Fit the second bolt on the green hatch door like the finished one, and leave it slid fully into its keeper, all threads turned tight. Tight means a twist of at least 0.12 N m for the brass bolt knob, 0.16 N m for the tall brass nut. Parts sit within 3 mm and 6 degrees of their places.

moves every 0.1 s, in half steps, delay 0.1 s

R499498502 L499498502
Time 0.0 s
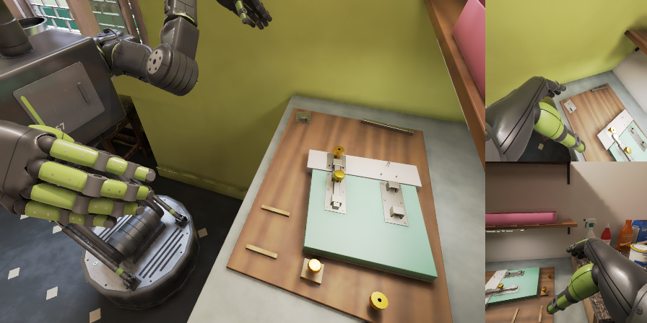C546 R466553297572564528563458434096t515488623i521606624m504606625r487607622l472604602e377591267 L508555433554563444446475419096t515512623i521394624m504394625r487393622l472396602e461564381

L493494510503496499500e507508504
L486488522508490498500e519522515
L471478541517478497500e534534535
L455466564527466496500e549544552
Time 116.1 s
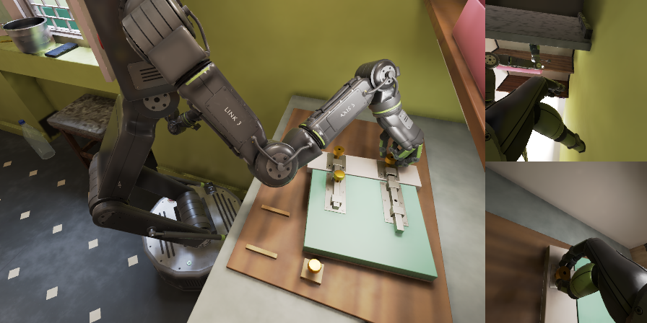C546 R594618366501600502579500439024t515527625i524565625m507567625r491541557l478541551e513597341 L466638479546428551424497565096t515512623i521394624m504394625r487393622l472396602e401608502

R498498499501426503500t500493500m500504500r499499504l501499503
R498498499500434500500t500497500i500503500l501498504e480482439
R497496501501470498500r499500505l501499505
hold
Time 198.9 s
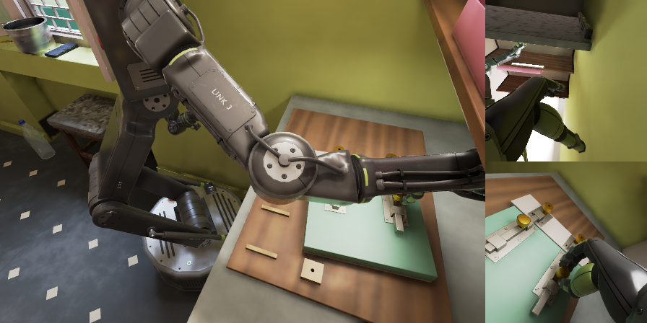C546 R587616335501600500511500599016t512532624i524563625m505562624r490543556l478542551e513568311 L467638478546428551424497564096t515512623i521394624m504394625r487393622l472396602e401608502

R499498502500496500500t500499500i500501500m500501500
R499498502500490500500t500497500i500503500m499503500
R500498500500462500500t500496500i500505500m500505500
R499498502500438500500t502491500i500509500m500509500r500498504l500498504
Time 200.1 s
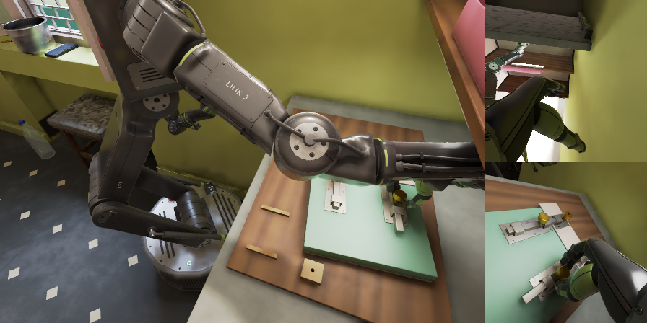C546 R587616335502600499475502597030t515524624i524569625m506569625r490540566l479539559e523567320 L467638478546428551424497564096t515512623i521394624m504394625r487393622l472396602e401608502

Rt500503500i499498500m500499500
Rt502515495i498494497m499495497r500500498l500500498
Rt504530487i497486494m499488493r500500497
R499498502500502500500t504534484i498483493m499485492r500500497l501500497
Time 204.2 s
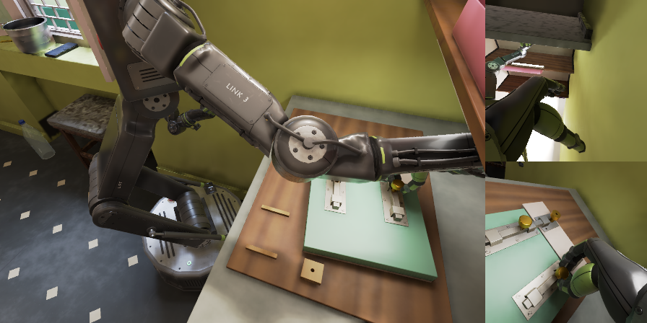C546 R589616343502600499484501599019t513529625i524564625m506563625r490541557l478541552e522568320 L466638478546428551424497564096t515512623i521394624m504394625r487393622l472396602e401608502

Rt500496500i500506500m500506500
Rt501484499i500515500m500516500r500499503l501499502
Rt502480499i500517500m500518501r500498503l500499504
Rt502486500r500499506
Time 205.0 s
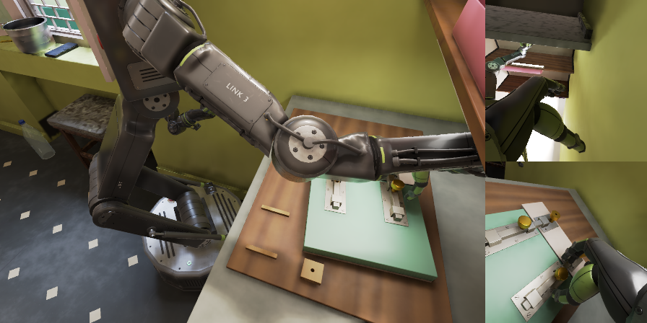C546 R589616343502600500484501599060t515509624i524584625m506584626r490540565l478540558e522568320 L467638478546428551424497564096t515512623i521394624m504394625r487393622l472396602e401608502

R499496502
R499486502l501500501
R497472501
R489454502499504497500
R475442505499508494500
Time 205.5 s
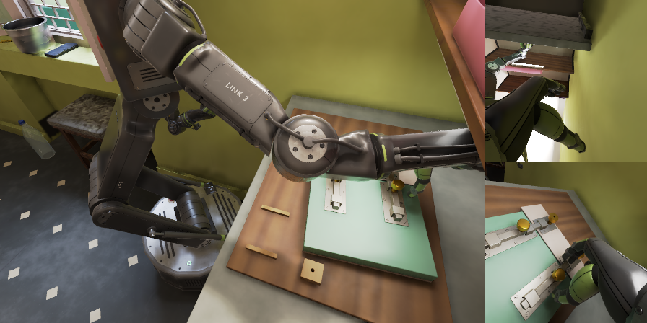C546 R589612343502600500485501599060t515509624i524584625m506584626r490540566l479539559e522568320 L467638478546428551424497564096t515512623i521394624m504394625r487393622l472396602e401608502

R455446506499516490500e437474425
R440454508500524486500e412434398
R495496504500500500500
hold
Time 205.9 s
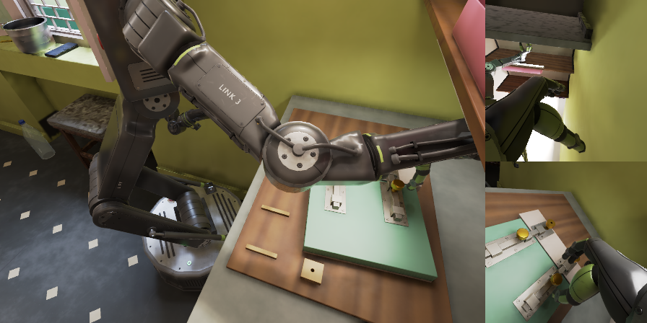C546 R586607343504600499488501599060t515509624i524584625m506584626r490540566l479540559e518566314 L467638478546428551424497564096t515512623i521394624m504394625r487393622l472396602e401608502

hold
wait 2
R483500503500506500500
R467502507500512500500
R451506508500520500500
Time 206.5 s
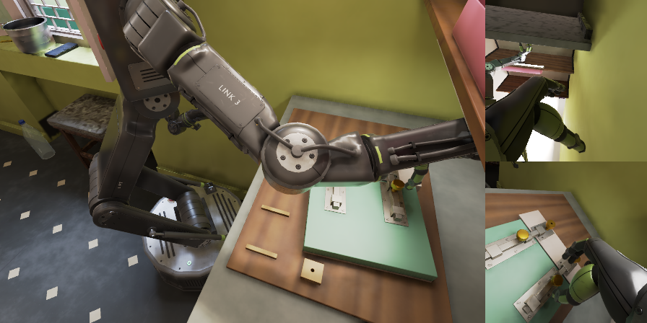C546 R585607344503600499490501599060t515509624i524584625m506584626r490540566l479540559e517566313 L467638478546428551424497564096t515512623i521394624m504394625r487393622l472396602e401608502

R444504508501524498500
R452500507499518497500
R465492506499512497500e464458464
R472490506501510496500e472452470
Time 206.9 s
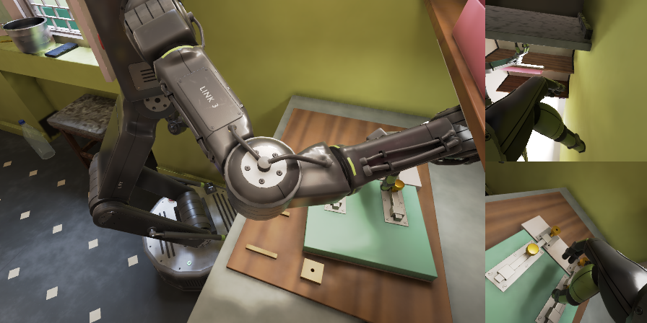C546 R575609345504600498504502600060t515509624i524584625m506584626r490540566l479540559e504562302 L467638478546428551424497564096t515512623i521394624m504394625r487393622l472396602e401608502

R474490507501510496500e476452475
R471488507501510496500e476462479
R470490506501508496500
R465496510502508497500
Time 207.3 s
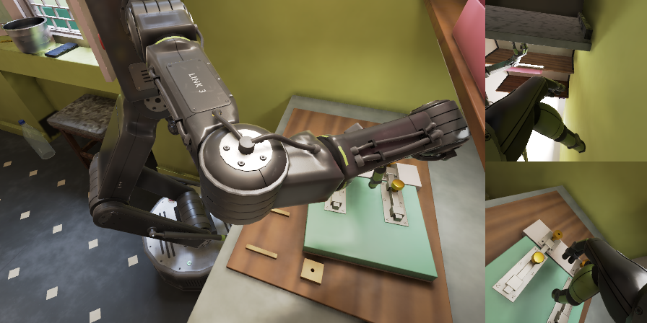C546 R570607347506600498512501599060t515509624i524584625m506584626r490540566l479540559e498552295 L467638478546428551424497564096t515512623i521394624m504394625r487393622l472396602e401608502

R463494509501512496500
R460492507499516494500e439576498
R457488507500516493500
R443482513501520491500
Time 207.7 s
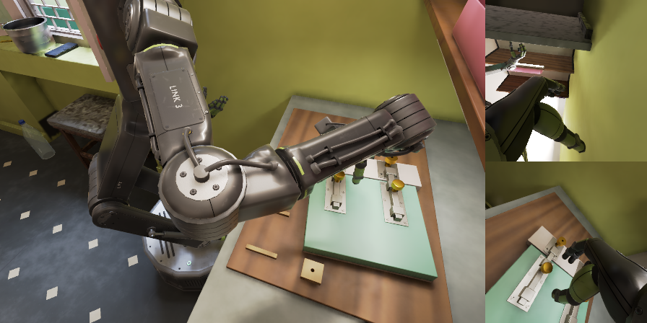C546 R561606348510599498521500598060t515509624i524584625m506584626r490540566l479540559e488562294 L466638478546428551424497564096t515512623i521394624m504394625r487393622l472396602e401608502

R428480517501524488500
R438482514499520490500
R458488508499514494500
R482494505499506497500
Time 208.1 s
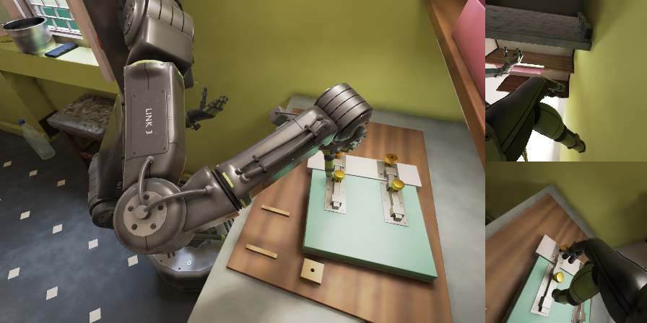C546 R548602350517598496536497593060t515509624i524584625m506584626r490540566l479540559e471574295 L466638478546428551424497564096t515512623i521394624m504394625r487393622l472396602e401608502

hold
hold
R501500503
hold
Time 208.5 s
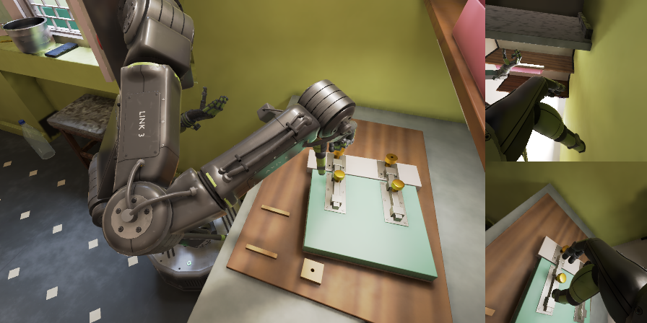C546 R546602350519598495539497592060t515509624i524584625m506584626r490540566l479540559e468575295 L466638478546428551424497564096t515512623i521394624m504394625r487393622l472396602e401608502

hold
R501498503
hold
hold
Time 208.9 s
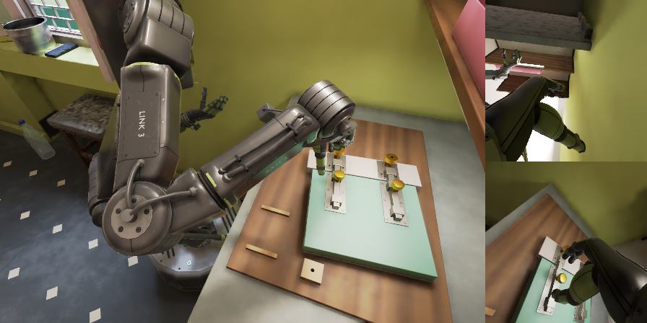C546 R545602350519598496538497592060t515509624i524584625m506584626r490540566l479540559e468576295 L466638478546428551424497564096t515512623i521394624m504394625r487393622l472396602e401608502

hold
hold
hold
hold
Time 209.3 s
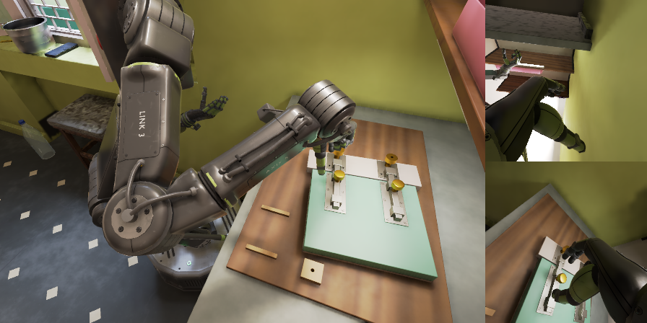C546 R545602350518598496538497592060t515509624i524584625m506584626r490540566l479540559e468575295 L466638478546428551424497564096t515512623i521394624m504394625r487393622l472396602e401608502

done
